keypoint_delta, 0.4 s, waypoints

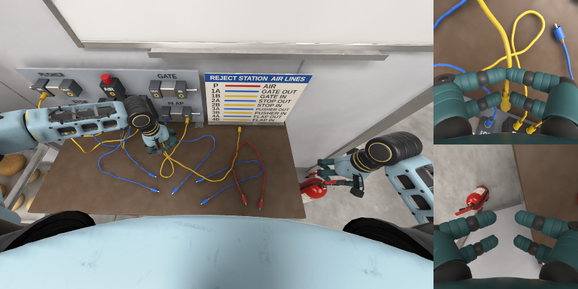R 391 544 163, 0 100 0, -95 0 31, 20, tips 19 -18 109, 19 18 109, -19 18 109, -19 -18 109. L -204 571 294, 6 100 3, -91 7 -42, 0, tips 19 6 107, 19 -7 106, -19 -12 107, -19 11 107. Base. Head 1 62. Camera 675, 0 88 47, 100 0 0

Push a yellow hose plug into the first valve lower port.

R500500500504500499496500502t500499499i500500500m500500500r500500500 L349466552505500502509499488t500490492i500514487m500515488r500484487 B500500500
